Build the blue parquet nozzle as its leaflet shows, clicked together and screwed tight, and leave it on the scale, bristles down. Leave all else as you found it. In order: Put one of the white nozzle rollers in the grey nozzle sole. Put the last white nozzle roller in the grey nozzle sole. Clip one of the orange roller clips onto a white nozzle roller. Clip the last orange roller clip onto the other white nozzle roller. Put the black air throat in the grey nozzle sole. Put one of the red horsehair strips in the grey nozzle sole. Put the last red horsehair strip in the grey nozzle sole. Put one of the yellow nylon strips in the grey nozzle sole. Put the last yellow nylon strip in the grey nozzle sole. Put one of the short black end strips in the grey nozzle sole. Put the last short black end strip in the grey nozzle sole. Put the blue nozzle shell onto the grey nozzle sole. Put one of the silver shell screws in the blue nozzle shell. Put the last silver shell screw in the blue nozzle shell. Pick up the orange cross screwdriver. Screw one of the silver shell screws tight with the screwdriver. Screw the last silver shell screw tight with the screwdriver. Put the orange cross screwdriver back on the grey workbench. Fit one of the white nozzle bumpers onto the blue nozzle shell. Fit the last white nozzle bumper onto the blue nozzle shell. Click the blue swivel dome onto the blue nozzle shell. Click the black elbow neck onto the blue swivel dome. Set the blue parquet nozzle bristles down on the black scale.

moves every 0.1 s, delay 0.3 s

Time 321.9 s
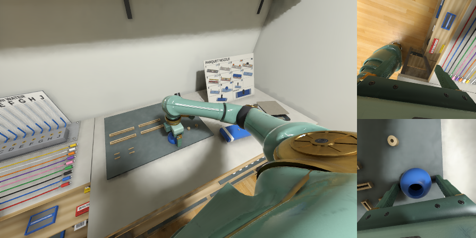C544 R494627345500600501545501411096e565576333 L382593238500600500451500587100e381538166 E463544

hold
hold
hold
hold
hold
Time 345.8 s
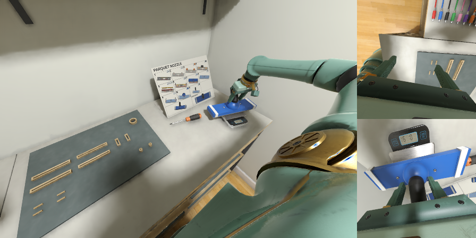C544 R579600395493597524405501468059e610532316 L382593238500600500451500587100e381538166 E463544

R502449497
R505447493e503483491
R514457480e508472478
R525471467
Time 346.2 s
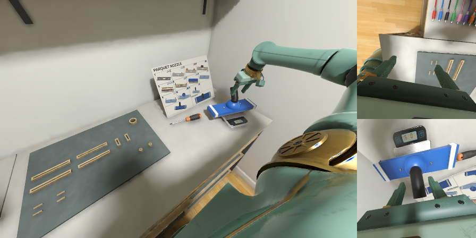C544 R580582395492597525405501468059e611526313 L382593238500600500451500587100e381538165 E463544

R532482459
R531488458
R524493467
R516496478
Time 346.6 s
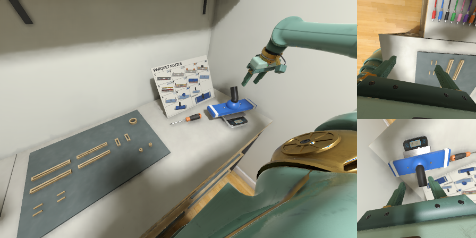C544 R589568383493596526405501468059e615513300 L382593238500600500451500587100e381538166 E463544

R508499490
hold
hold
R500500499
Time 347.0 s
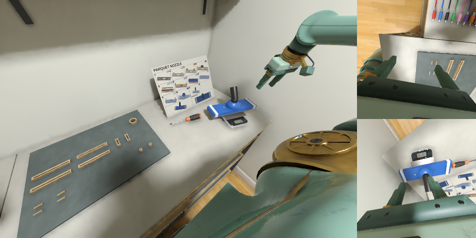C544 R596566373492596525405501468059e618508290 L382593238500600500451500587100e381538166 E463544

hold
hold
hold
hold
hold
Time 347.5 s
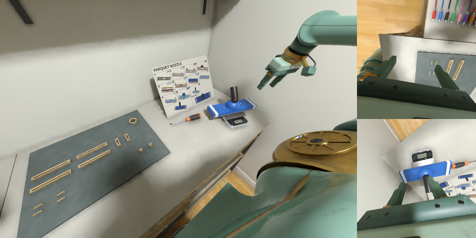C544 R596566373493597525405501468059e618508290 L382593238500600500451500587100e381538166 E463544

hold
hold
hold
hold
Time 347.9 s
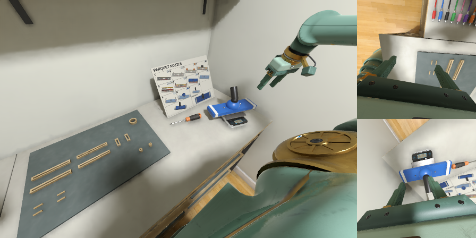C544 R596566373493597525405501468059e618508290 L382593238500600500451500587100e381538166 E463544

hold
hold
